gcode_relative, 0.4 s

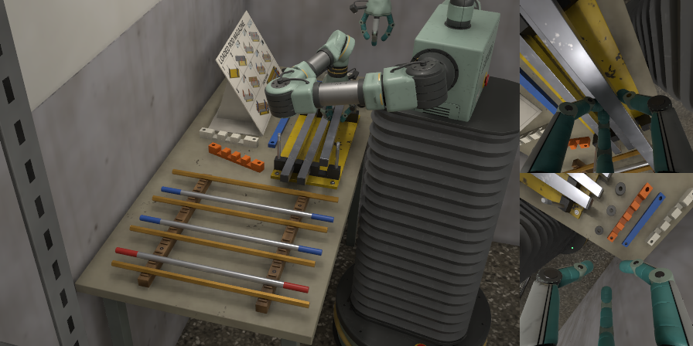R 331 -331 234, 0 0 -100, 22 -98 0, 45, tips 0 -30 147, 27 15 146, -26 16 147. L 342 14 105, 0 1 -100, -98 -17 0, 15, tips 0 26 146, 3 -9 142, -8 -9 142. Base. Camera -200 1649 1119, 36 -73 -58, -90 -44 0

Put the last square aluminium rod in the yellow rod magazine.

T1 G91 G1 X0.0 Y0.5 Z0.2 A0.0 B0.0 C0.0 S44.6
T2 G91 G1 X-0.5 Y0.4 Z-23.4 A0.0 B0.0 C0.0 S13.3
